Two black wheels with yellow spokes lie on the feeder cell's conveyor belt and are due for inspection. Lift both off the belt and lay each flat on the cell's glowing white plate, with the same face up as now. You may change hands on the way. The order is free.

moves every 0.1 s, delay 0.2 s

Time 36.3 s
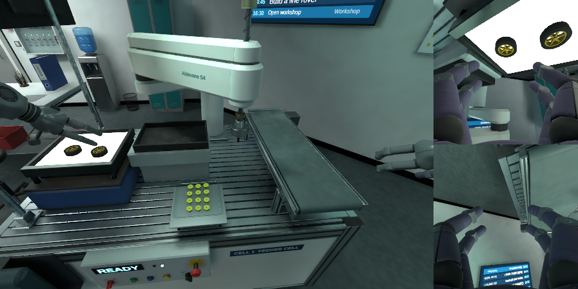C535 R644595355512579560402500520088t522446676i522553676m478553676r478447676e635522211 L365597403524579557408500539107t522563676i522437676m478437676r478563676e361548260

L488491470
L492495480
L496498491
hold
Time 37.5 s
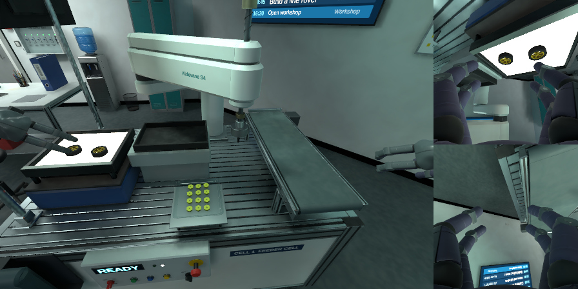C535 R644595355512579560402500520088t522446676i522553676m478553676r478447676e635522211 L357591385524579557408500539109t522564676i522436676m478436676r478564676e356551243

hold
hold
hold
hold
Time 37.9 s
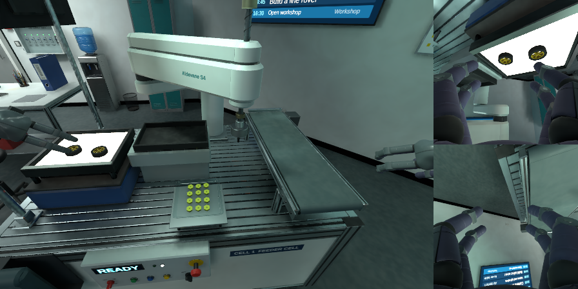C535 R644595355512579560402500520088t522446676i522553676m478553676r478447676e635522211 L357591385524579557408500539109t522564676i522436676m478436676r478564676e356551243

done
